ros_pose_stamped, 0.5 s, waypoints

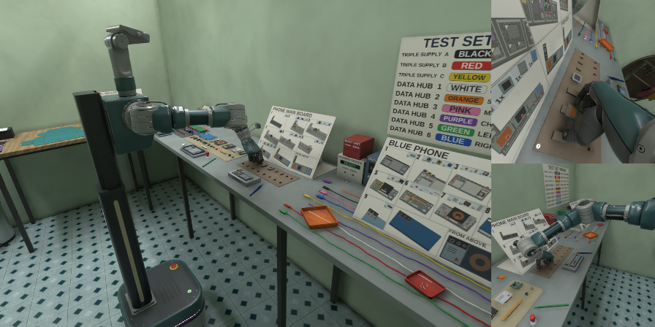R 593 -132 6, 9 -3 -100, -10 -100 2, 17, tips 17 24 106, 17 69 108, 6 43 75, -10 40 66, -22 39 59. Base. Camera -192 -1189 565, 51 76 -39, 82 -58 -5
pose: {position: {x: 0.5932, y: -0.1319, z: 0.0057}, orientation: {x: 0.998, y: -0.048, z: 0.048, w: 0.012}}
gripper: {position: 0.0169}
thumb: {thumb_x: 0.0174, thumb_y: 0.0243, thumb_z: 0.1063}
index: {index_x: 0.0172, index_y: 0.0692, index_z: 0.1077}
middle: {middle_x: 0.0061, middle_y: 0.0433, middle_z: 0.0745}
ring: {ring_x: -0.0100, ring_y: 0.0404, ring_z: 0.0662}
little: {little_x: -0.0215, little_y: 0.0392, little_z: 0.0594}
base: {forward: 0.0000, left: 0.0000, turn_left: 0.000}

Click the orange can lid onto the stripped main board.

pose: {position: {x: 0.5933, y: -0.1315, z: 0.0047}, orientation: {x: 0.998, y: -0.048, z: 0.048, w: 0.012}}
gripper: {position: 0.0096}
thumb: {thumb_x: 0.0174, thumb_y: 0.0293, thumb_z: 0.1063}
index: {index_x: 0.0172, index_y: 0.0642, index_z: 0.1077}
middle: {middle_x: 0.0061, middle_y: 0.0433, middle_z: 0.0747}
ring: {ring_x: -0.0100, ring_y: 0.0405, ring_z: 0.0664}
little: {little_x: -0.0206, little_y: 0.0393, little_z: 0.0594}
base: {forward: 0.0000, left: -0.0001, turn_left: 0.000}
